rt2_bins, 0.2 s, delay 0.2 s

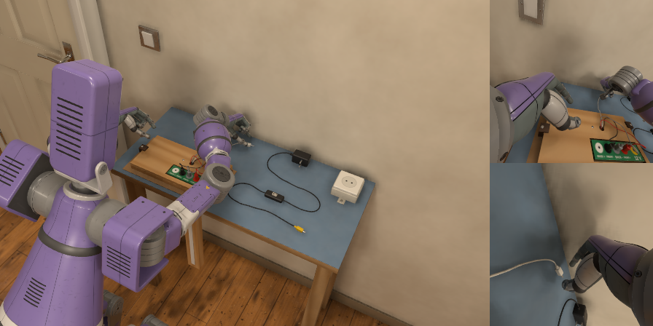R 743 -125 38, 15 -65 -75, 97 23 -1, 20, tips 15 23 124, 15 71 125, 7 43 74, -10 40 66. L 511 128 144, 21 -74 -64, -96 -27 0, 20, tips 15 -22 124, 15 -71 125, 7 -43 74, -10 -40 66. Base. Camera -382 -677 1202, 62 31 -72, 47 -88 3

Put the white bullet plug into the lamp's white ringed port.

0 128 128 128 128 128 128 204 128 128 128 128 128 128 128 128 128 128 128 128 128 128 128 128 128 128 202 128 128 128 128 128 128 128 128 128 128 128 128 128 128 128
